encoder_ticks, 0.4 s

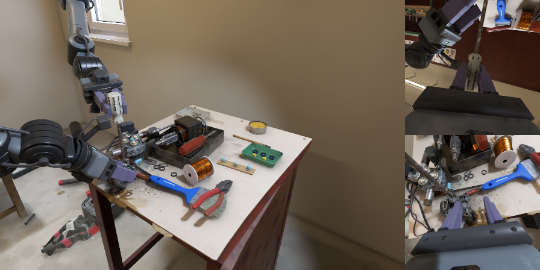R joints -12 -11 -1 80 -59 -48 146, 304 56 57, 5 72 -70, 100 -8 -2, 50. L joints -51 14 -25 116 11 12 -7, 262 92 202, 92 -31 -26, 32 95 0, 28. Torso joints 627. Base. Camera 768 -255 440, -51 72 -47, 81 59 1
1917,1927,2032,2953,1374,1501,3713,50,1471,2205,1760,3367,2170,2180,1972,28,627,0,0,2048

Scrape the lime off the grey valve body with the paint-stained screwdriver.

1911,1931,2022,2951,1403,1506,3691,50,1484,2200,1762,3334,2168,2199,1979,0,627,0,0,2048
